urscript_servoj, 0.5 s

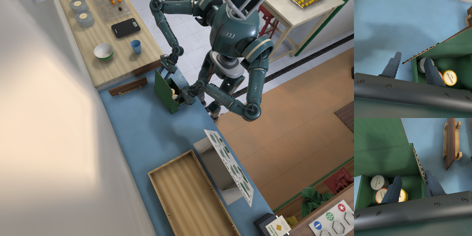R joints 90 40 -114 125 26 -70 98, 480 -112 159, 72 10 -68, 14 -99 0, 51. L joints 70 47 -87 122 32 -68 69, 500 122 168, 67 -17 -72, -25 -97 0, 51. Torso joints 488. Base. Camera 770 525 1129, -20 -31 -93, -83 55 0
servoj([1.5716, 0.6946, -1.9872, 2.1864, 0.4495, -1.2203, 1.7048]) # right
rq_move(137) # right
servoj([1.2251, 0.8206, -1.5141, 2.1253, 0.5608, -1.1855, 1.2106]) # left
rq_move(138) # left
set_torso([0.488])
set_base([0.000, 0.000, 0.0000])

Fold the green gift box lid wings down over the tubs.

servoj([1.5265, 0.6064, -1.9480, 2.1360, 0.4679, -1.3369, 1.7800]) # right
rq_move(208) # right
servoj([1.2030, 0.7482, -1.5252, 2.0852, 0.5055, -1.2482, 1.2881]) # left
set_torso([0.489])
set_base([0.000, 0.000, -0.0004])
